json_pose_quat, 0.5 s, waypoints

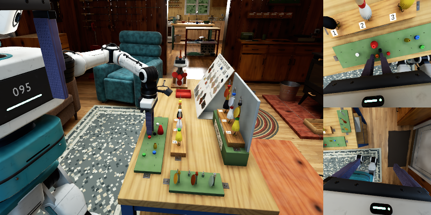R 359 -169 1199, 0 0 -100, 0 -100 0, 128. L 331 393 827, 0 0 -100, 11 -99 0, 22. Base. Camera 606 -350 1318, -26 86 -43, 96 29 0
{"right": {"position": [0.359, -0.169, 1.199], "rotation": [0.001, -1.000, 0.000, -0.001], "gripper": 0.128}, "left": {"position": [0.331, 0.393, 0.827], "rotation": [0.001, -0.998, -0.055, 0.000], "gripper": 0.022}, "base": [0.000, 0.000, 0.000]}

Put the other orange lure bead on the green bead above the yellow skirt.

{"left": {"position": [0.332, 0.392, 0.836], "gripper": 0.000}}
